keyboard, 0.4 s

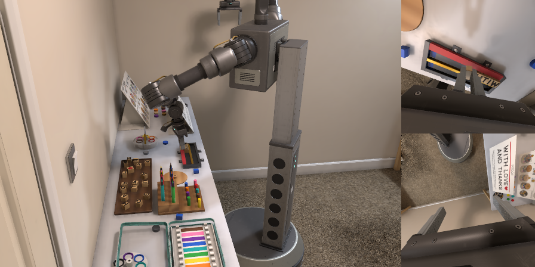R 163 317 2192, 0 100 0, -99 0 -12, 110. L -102 857 1681, 12 99 4, -36 0 93, 12. Base. Camera 1706, 0 42 91, 100 1 0

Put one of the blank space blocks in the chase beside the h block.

L> d16 f22 w13 e10 x12
